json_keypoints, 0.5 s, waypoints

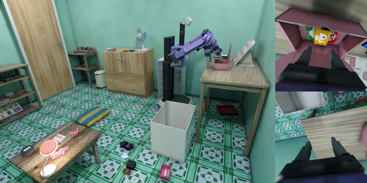R 424 -420 570, 21 0 -98, 0 100 0, 67. L 516 -57 520, 52 3 -85, -5 100 0, 61. Base. Camera 564 -2006 950, -47 78 -40, 87 49 -7
{"right": {"points": [399.5, -420.2, 687.3, 424.2, -463.9, 570.0, 424.2, -376.9, 569.8]}, "left": {"points": [453.1, -60.1, 622.0, 513.8, -16.5, 519.8, 517.6, -97.2, 519.6]}, "base": [0.0, 0.0, 0.000]}

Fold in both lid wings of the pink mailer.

{"right": {"points": [411.1, -403.6, 694.6, 437.3, -444.5, 577.1, 430.0, -360.8, 576.3]}, "left": {"points": [483.1, -15.0, 702.7, 502.8, 22.6, 584.4, 503.8, -52.3, 584.5]}}
